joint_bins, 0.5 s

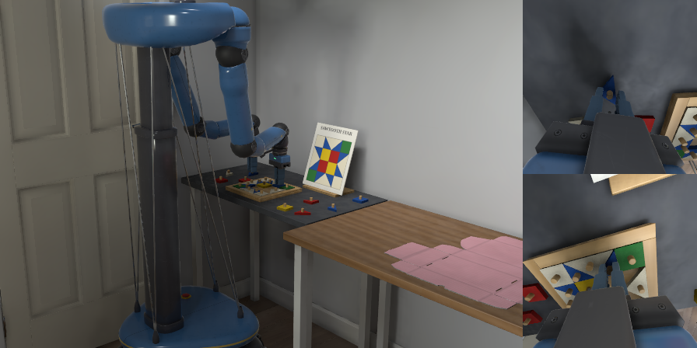R joints -23 7 89 0 -96 28, 451 -62 40, 0 0 -100, -9 -100 0, 11. L joints -1 14 79 0 -93 -15, 521 212 31, 0 0 -100, -26 -97 0, 26. Torso joints 696. Base. Camera -1365 -2098 810, 62 74 -26, 77 -64 0

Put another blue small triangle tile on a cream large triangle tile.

129 129 126 128 129 127 56 129 128 126 129 132 127 0 128 128 128 128
